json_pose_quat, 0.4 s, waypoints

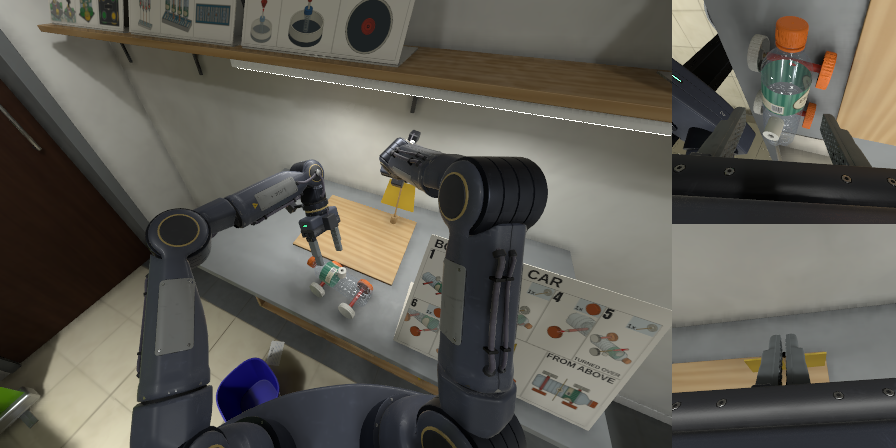R 686 -310 204, 57 -39 -72, -57 -82 0, 4. L 476 -45 125, -49 -19 -85, 69 -68 -25, 76. Base. Camera 54 -11 679, 69 -9 -72, -12 -99 0
{"right": {"position": [0.686, -0.310, 0.204], "rotation": [0.111, 0.885, -0.275, 0.359], "gripper": 0.004}, "left": {"position": [0.476, -0.045, 0.125], "rotation": [0.018, -0.873, -0.403, 0.273], "gripper": 0.076}, "base": [0.000, 0.000, 0.000]}

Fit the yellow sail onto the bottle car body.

{"right": {"position": [0.668, -0.287, 0.254], "rotation": [0.091, 0.899, -0.228, 0.364], "gripper": 0.000}, "left": {"position": [0.517, -0.010, 0.165], "rotation": [-0.023, -0.872, -0.416, 0.258]}}
